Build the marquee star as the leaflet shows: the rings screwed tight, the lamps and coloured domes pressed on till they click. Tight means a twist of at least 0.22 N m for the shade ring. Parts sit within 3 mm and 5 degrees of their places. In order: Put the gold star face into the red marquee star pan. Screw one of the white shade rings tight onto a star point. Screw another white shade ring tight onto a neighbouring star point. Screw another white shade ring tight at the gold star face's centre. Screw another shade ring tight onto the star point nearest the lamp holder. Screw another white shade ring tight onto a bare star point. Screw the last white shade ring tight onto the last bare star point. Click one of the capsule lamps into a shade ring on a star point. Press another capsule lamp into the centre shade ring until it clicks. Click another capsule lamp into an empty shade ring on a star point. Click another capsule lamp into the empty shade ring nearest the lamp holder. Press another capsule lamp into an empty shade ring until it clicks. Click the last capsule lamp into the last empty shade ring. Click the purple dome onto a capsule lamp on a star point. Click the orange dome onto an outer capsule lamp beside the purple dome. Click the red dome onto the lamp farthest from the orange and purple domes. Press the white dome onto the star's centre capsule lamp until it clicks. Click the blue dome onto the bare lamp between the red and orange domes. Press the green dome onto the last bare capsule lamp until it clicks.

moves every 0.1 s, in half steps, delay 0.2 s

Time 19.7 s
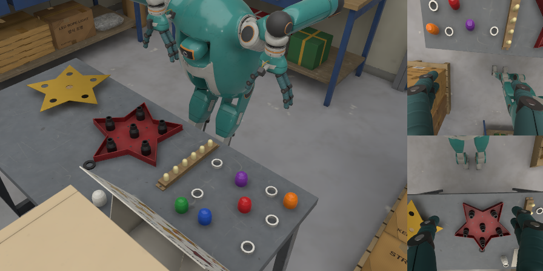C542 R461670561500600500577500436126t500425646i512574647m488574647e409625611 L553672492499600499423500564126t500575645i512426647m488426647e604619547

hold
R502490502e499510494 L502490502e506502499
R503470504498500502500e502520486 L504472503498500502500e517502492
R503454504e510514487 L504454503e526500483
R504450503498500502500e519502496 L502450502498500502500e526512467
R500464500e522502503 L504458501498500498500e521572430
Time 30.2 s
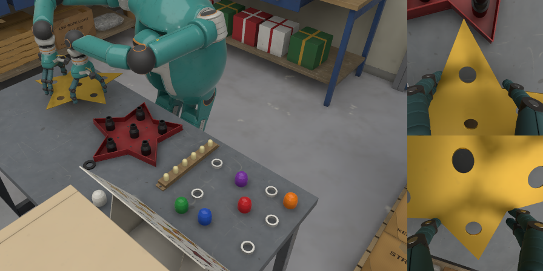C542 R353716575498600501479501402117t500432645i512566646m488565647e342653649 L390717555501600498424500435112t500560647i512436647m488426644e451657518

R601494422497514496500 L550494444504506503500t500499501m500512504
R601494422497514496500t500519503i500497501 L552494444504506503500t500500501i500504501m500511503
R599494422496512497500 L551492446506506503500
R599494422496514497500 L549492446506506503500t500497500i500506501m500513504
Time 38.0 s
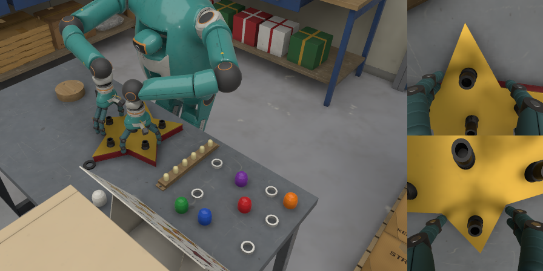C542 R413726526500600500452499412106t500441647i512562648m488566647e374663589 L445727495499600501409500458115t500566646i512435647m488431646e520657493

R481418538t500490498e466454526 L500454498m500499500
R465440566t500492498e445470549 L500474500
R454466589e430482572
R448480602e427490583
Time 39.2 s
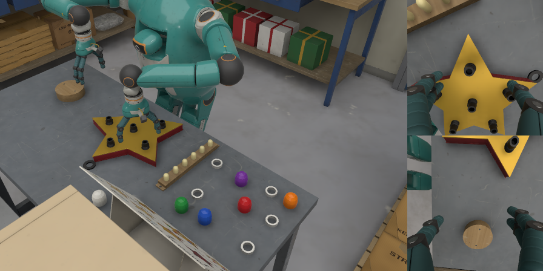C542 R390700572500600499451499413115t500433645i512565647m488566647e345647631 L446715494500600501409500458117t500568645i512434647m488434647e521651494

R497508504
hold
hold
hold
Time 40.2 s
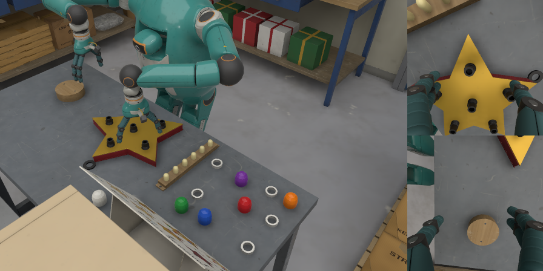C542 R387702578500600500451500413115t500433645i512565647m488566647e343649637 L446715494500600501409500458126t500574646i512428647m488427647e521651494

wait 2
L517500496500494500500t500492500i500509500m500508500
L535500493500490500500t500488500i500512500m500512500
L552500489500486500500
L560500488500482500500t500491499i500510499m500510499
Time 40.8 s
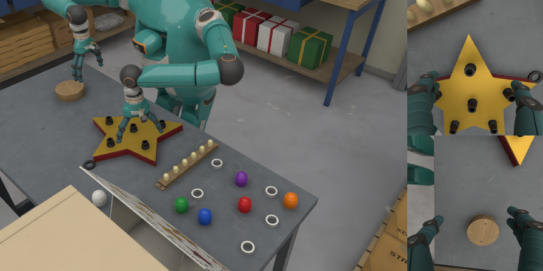C542 R387702578500600500451500413115t500433645i512565647m488566647e343649637 L447715493500600501410500456126t500573646i512427647m488428647e522651494

L570500487498480500500t500493499i500510499m500510499e562474520
L575500484498478498500t500494500i500511500m500511500
L579500482500476500500t500494500i500512500m500512500
L581504484502476500500t500493500i500512497m500512497
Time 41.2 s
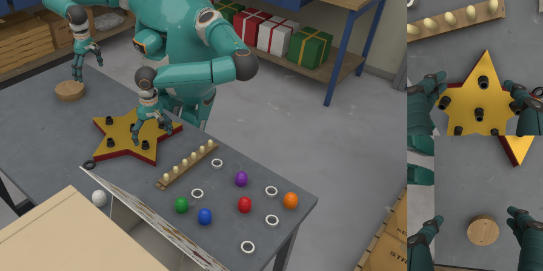C542 R387702578500600500451500413115t500433645i512565647m488566647e343648637 L459715491500600500416500446100t500560645i512442647m488443647e534647497

L579500484500478500500t500492500i500512494m500512494
R500498500 L577500484500478498500t500492500i500513488m500513487
L579502484500476498500t500492499i500511487m500510487
L579502482500476500500t500492495i500504493m500504493
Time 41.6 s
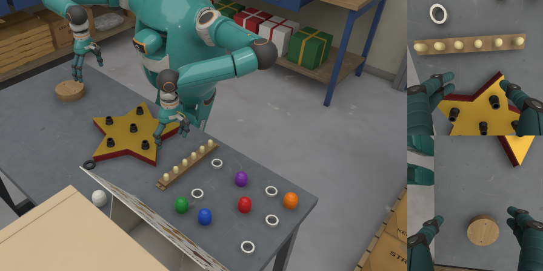C542 R387702578500600500451500413115t500433645i512565647m488566647e343648638 L476715487500600500427499432078t500552645i512457644m488458644e548641503

L579502482500478500500t500491491i500502494m500502495
L579506482500478500500t500490488
L577512484500478500500t500495493i500501498
L573516485500478500500t500497495
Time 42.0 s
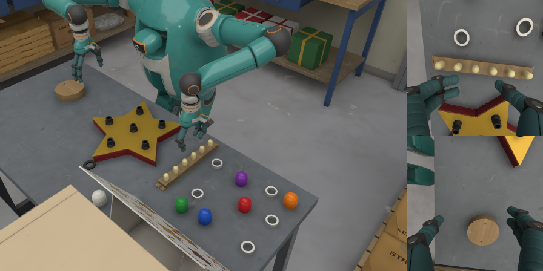C542 R387702578500600500451500413115t500433645i512565647m488566647e343648638 L493716483500600500440500420058t500542641i512467633m488467633e559635512

L562520486500482500500t500498496
L552524489500486500500t500497499i500501500m500501500
L535526493498490498500t500497501i500503499m500503499
L521524495498492498500t500499499i500501500m500500499
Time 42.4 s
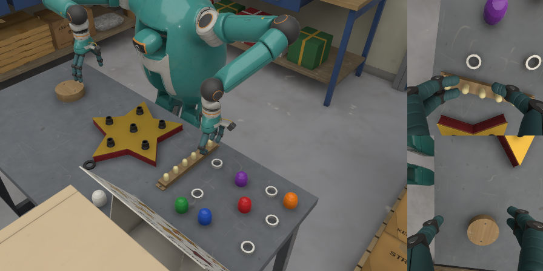C542 R387702578500600500451500413115t500433645i512565647m488566647e343648638 L509719480500600500453500412050t500535632i512468631m488468631e565630519

L508514497t500500497i500499500m500499500
Lt500500497i500499500
Li500499500
hold
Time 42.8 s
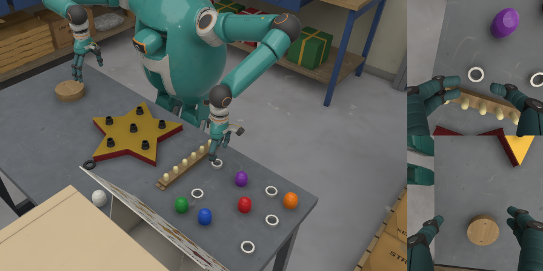C542 R387702578500600500451500413115t500433645i512565647m488566647e343648638 L514724478501600500458500409047t500533631i512469630m488469630e566630520

L500502500
hold
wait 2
L498520500
L496540499502500502500
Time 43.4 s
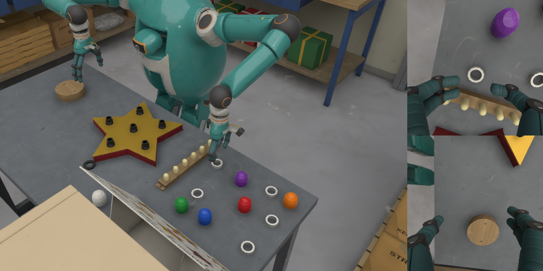C542 R387702578500600500451500413115t500433645i512565647m488566647e344648637 L514724478501600499458500409048t500533629i512468630m488468630e566630520

L496550497
L498548498
L500542500
L500534500t500497500i500504500m500504500
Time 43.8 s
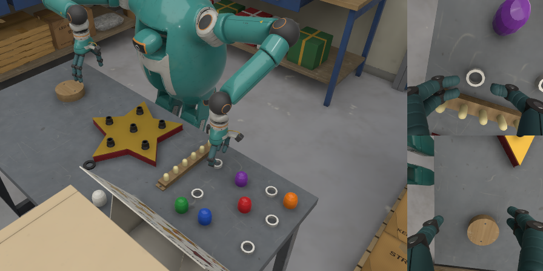C542 R387702578500600500451500413115t500433645i512565647m488566647e344648637 L514731478500600500458500409048t500533629i512468630m488468630e564633517

L500522500t500496500i500505500m500505500
L500510500
L500502500t500494500i500505500m500505500
Lt500495500i500505500m500505500
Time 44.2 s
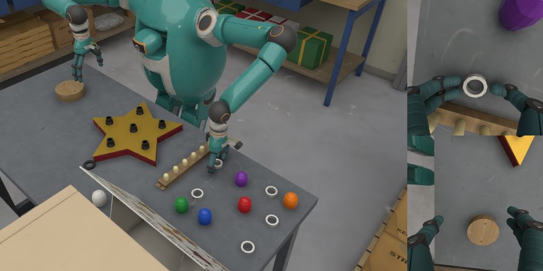C542 R387702578500600500451500413115t500433645i512565647m488566647e344648637 L514738478500600501458500409043t500531629i512471630m488470630e563636515

Li500505500m500505500
Lt500502500i500500501m500505500
Lt500500499i500501499m500501499
Lt500495497i500504498m500503498
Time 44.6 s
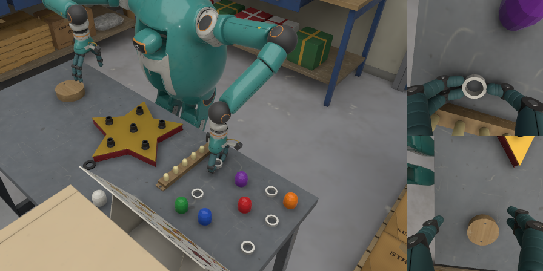C542 R387702578500600500451500413115t500433645i512565647m488566647e343648638 L514738478500600500458500409034t500526630i512475631m488475631e563637515

Lt500493497i500505497m500503498
Lt500497499i500502499m500501499
L498502498500500498500t500497499i500503499m500502499
Lt500496499i500504499m500503499
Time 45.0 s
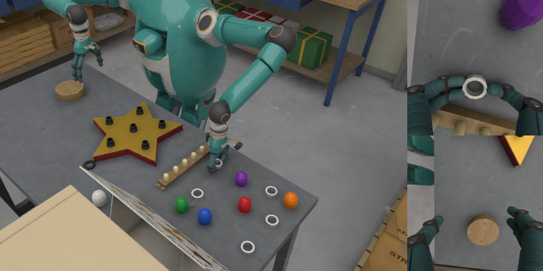C542 R387702578500600500451500413115t500433645i512565647m488566647e343648638 L514738478500600500458500409032t500526628i512476630m488476630e563637515

Lm500504499
Lt500493498i500506498m500506498
Li500507498
L500496500
L498474502498500502500t500493498m500506498
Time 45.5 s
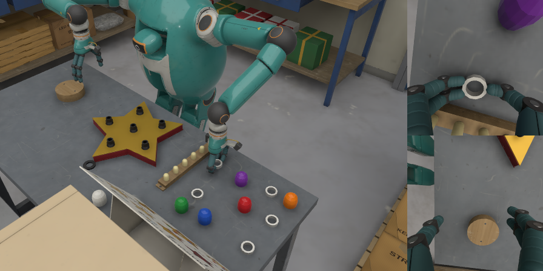C542 R387702578500600500451500413115t500433645i512565647m488566647e344648637 L513739478500600500458501409032t500526629i512476630m488477630e563637514

L491448505498498502500
L470430516500488500500t500492497m500507498
L442426529500478500500i500508497
L418440540500472500500
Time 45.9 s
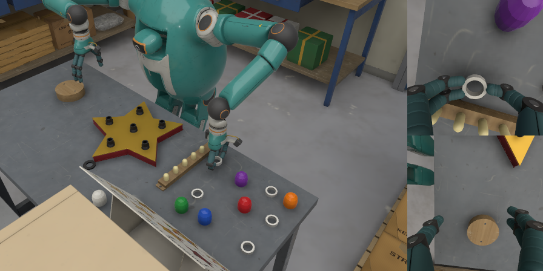C542 R387702578500600500451500413115t500433645i512565647m488566647e343648637 L512733478500600499458499409032t500526629i512476630m488477630e564634516

L405462546502466500500t500491496i500509497m500508497
L397480549502464500500e454530454
L395490549500462500500
L395496549500462500500
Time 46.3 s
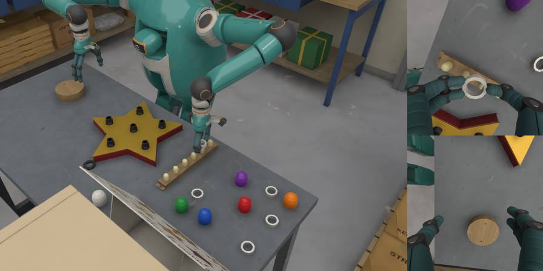C542 R387702578500600500451500413115t500433645i512565647m488566647e344648637 L497720486499600499478499403032t500526629i512477630m488477630e561635514

L397498549500462500500
L395498551500462500500
L395498551500462500500
L395498551500460500500e394532462
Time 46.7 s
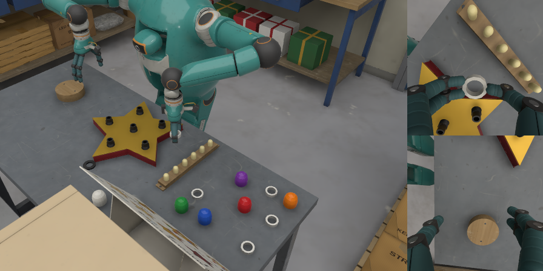C542 R387702578500600500451500413115t500433645i512565647m488566647e343648637 L474719497500600500505500400032t500526629i512477631m488477630e547643503

L395498551500460500500e389526471
L395498551500462502500
L395500549500462502500
L395502549500462500500
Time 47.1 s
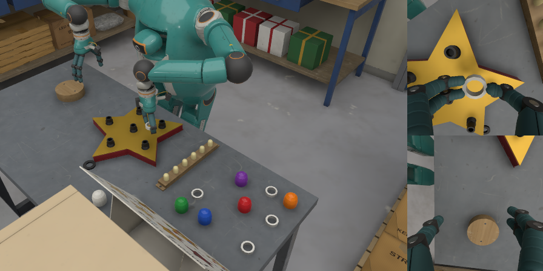C542 R387702578500600500451500413115t500433645i512565647m488566647e343648637 L451718508500600500533500406032t500526629i512477631m488477630e524650494

L395500551500462500500
L396502551500462500500
L403508548500464502500
L427514535498474502500
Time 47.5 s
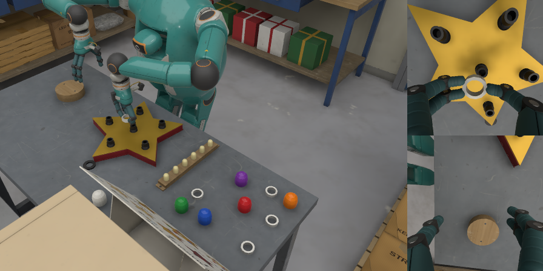C542 R387702578500600500451500413115t500433645i512565647m488566647e343648637 L429718519500600500558500419032t500526629i512477631m488477630e499656494

L453518522498484502500
L478512511500492502500
L494504503
hold
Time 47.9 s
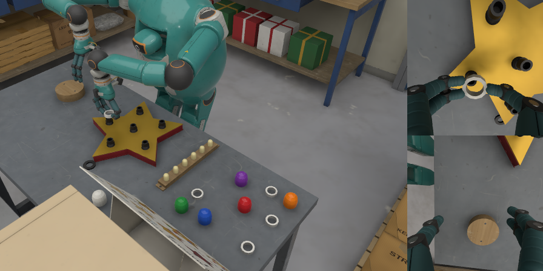C542 R387702578500600500451500413115t500433645i512565647m488566647e343648637 L412721527500600499573499432032t500526629i512477631m488477630e482659498

hold
L500502500500500500500
hold
hold
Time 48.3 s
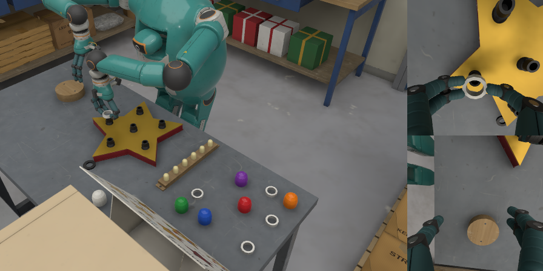C542 R387702578500600500451500413115t500433645i512565647m488566647e343648637 L411721528499600499574500433032t500526629i512477631m488477630e481659499

hold
L502510500
L502520500502500498500
L500526500
L500524500
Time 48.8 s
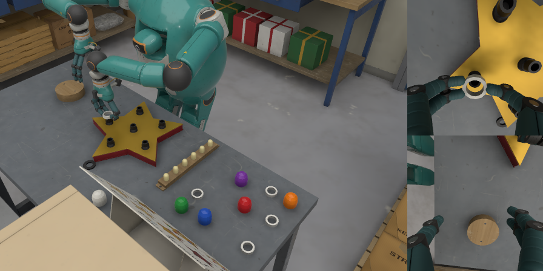C542 R387702578500600500451500413115t500433645i512565647m488566647e343648637 L412723528500600500574500433032t500526629i512477631m488477630e481660499

L500524500
L500520500500506500500
L500512500500546500500e498496500
L500504500500588500500e498488498
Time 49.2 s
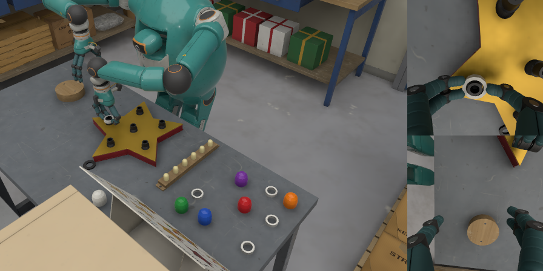C542 R387702578500600500451500413115t500433645i512565647m488566647e343648637 L412728528500600501574500433032t500526629i512477631m488477630e481663499

L502504500500608500500
L502504500500612500500
L502504500500614500500
L502504500500614500500
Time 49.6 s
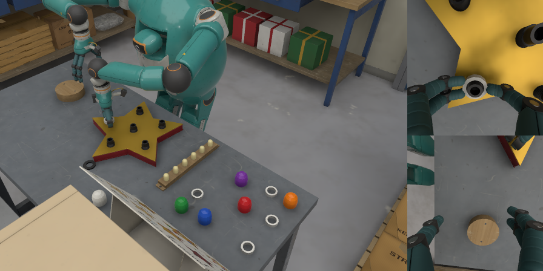C542 R387702578500600500451500413115t500433645i512565647m488566647e343649637 L412729528500600500521500402032t500526629i512477630m488477630e481662499

L502504500500614498500
L502504500502614498500
L502504500502614500500
L502504500502614500500
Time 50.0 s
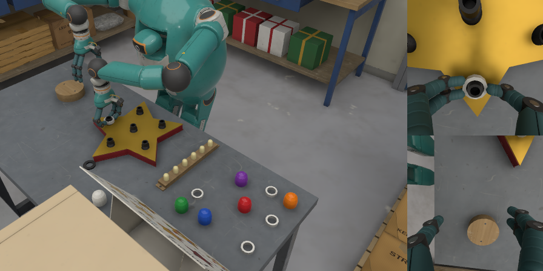C542 R387702578500600500451500413115t500433645i512565647m488566647e343648637 L412729528500600500441500419032t500526629i512477630m488477630e480661499

L502502500500614500500
L502502500500614500500e498488500
L502502500502614500500
L502502500502614500500
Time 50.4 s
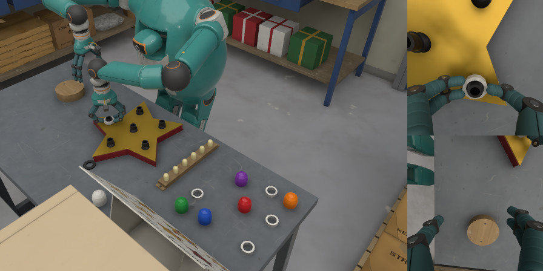C542 R387702578500600500451500413115t500433645i512565647m488566647e343648637 L411729528500600500401500489032t500526629i512477630m488477630e480660499

L502502500502612500500
L502502500500612500500
L502502500500612500500
L502502500502612500500
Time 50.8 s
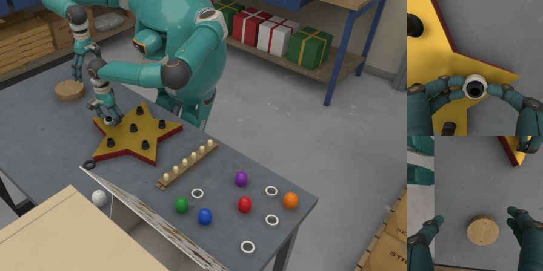C542 R387702578500600500451500413115t500433645i512565647m488566647e343648637 L411729528500600500425500566032t500526629i512477630m488477630e480658499

L502502500502614500500
L502502498502614500500
L502502500502612498500
L502502500502612498500e498490502
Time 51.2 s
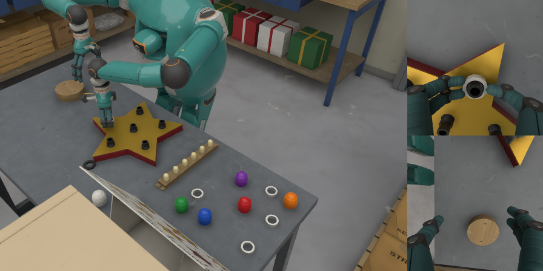C542 R387702578500600500451500413115t500433645i512565647m488566647e343648637 L411729528500600500499500600032t500526629i512477630m488477630e480658499

L502502500502612500500
L502502500502612500500
L502502500502612500500
L502502500502612498500t500493498i500507498m500506498
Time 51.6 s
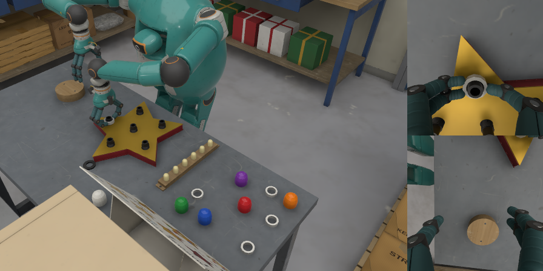C542 R387702578500600500451500413115t500433645i512565647m488566647e343648637 L411729528500600500573500568032t500526629i512477630m488477630e479656499

L502502500502612498500t500498499i500502499m500502499
L502502500502606498500t500501500i500499500m500499500
L502502500500566500500t500502500i500498500m500498500
L500502500500524500500t500504500i500497500m500497500
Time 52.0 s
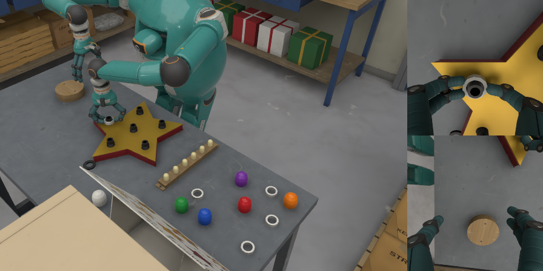C542 R387702578500600500451500413115t500433645i512565647m488566647e343648637 L412729528500600500600500493033t500526629i512476630m488477630e479656499

Lt500505501i500496500m500496500
L500500500t500504500i500494500m500494500
Li500496500
L500500500500496500500
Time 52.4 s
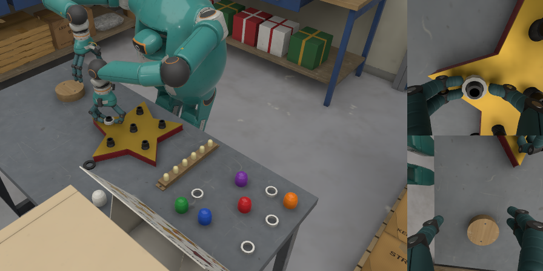C542 R387702578500600500451500413115t500433645i512565647m488566647e343648637 L412730528500600500596500473040t500531630i512473630m488473630e479656499

L500500500500458500500
L500500500498414500500
L498498498498392500500e498496500
L498498500498390500500
